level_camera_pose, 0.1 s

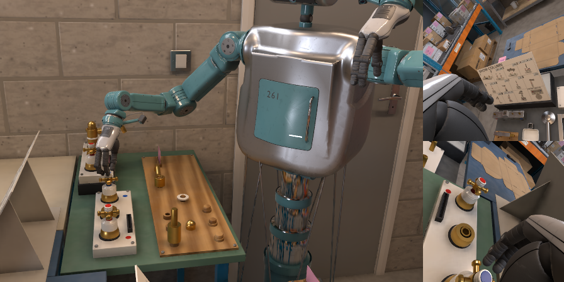R -306 567 1288, 0 100 1, -30 0 -95, 24, tips 15 27 124, 22 65 126, 3 67 125. L 316 165 875, 0 100 0, 61 0 79, 96, tips 15 12 123, 21 -106 124, 4 -106 125. Base. Camera 696, 1 34 94, 100 -3 0
R423642572500600501470500405024t500500500i500500500m500500500 L579541469500600500561500579096t500500500i500500500m500500500 B500500500

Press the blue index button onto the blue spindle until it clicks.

R423639572500600501470501405028t500499500i500503500m500502500
